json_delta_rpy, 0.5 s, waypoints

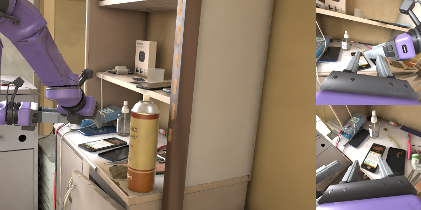R 565 6 94, 54 59 -60, 75 -66 1, 54. L 500 37 106, 98 -20 -7, -20 -98 0, 48. Camera 237 -937 350, 50 84 -19, 86 -50 7

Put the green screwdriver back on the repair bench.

{"right": {"position": {"x": -8.0, "y": -0.3, "z": 3.4}, "rotation": {"roll": -0.5, "pitch": 1.1, "yaw": -0.2}, "grip": 0.60}, "left": {"position": {"x": 8.4, "y": 1.5, "z": -4.0}, "rotation": {"roll": 0.7, "pitch": 0.6, "yaw": 1.1}, "grip": 0.50}}
